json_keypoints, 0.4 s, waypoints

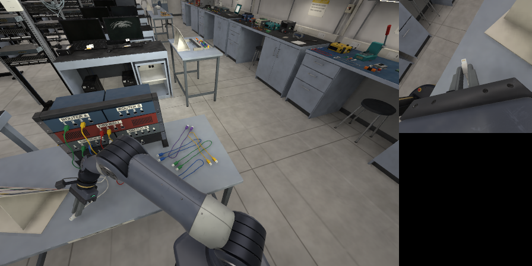R 406 534 58, -43 55 -72, 78 62 1, 13. Base. Head -20 45. Camera 18 127 753, 66 -24 -71, -34 -94 0
{"arm": {"points": [457.7, 468.4, 144.6, 393.3, 523.8, 58.2, 419.3, 544.6, 58.5]}, "base": [0.0, 0.0, 0.000], "head": [-0.351, 0.785]}

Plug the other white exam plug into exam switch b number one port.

{"arm": {"points": [441.1, 448.3, 215.2, 415.5, 519.9, 121.8, 435.2, 524.3, 121.9]}, "base": [0.0, -0.1, 0.000]}
